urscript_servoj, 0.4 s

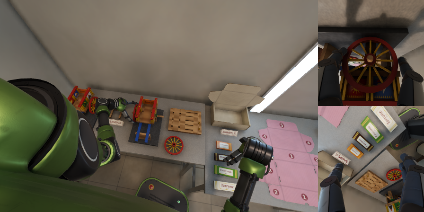R joints 1 -12 126 -13 -75 -155, 442 -239 1041, 3 7 -100, -90 43 0, 126, tips 0 -75 145, 12 74 146, -12 74 147. L joints 47 11 66 63 -69 141, 488 397 903, 19 -69 -70, 98 21 5, 125, tips 0 74 146, 12 -63 149, -12 -75 146. Torso joints 794. Base. Head 25 57. Camera 96 30 1786, 49 23 -84, 42 -91 0
servoj([0.0165, -0.2066, 2.1919, -0.2205, -1.3165, -2.6981]) # right
rq_move(0) # right
set_thumb([0.000, -0.075, 0.145]) # right
set_index([0.012, 0.074, 0.146]) # right
set_middle([-0.012, 0.074, 0.147]) # right
servoj([0.8157, 0.1884, 1.1438, 1.0919, -1.2069, 2.4651]) # left
rq_move(1) # left
set_thumb([0.000, 0.074, 0.146]) # left
set_index([0.012, -0.063, 0.149]) # left
set_middle([-0.012, -0.075, 0.146]) # left
set_torso([0.794])
set_base([0.000, 0.000, 0.0000])
set_head([0.4344, 1.0002])

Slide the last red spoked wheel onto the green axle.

servoj([0.0034, -0.2085, 2.1851, -0.2460, -1.3306, -2.6171]) # right
servoj([0.8263, 0.1917, 1.1521, 1.0873, -1.2215, 2.4709]) # left
rq_move(0) # left
set_thumb([0.000, 0.075, 0.146]) # left
set_index([0.012, -0.073, 0.147]) # left
set_middle([-0.012, -0.074, 0.146]) # left
set_base([0.000, 0.000, -0.0002])
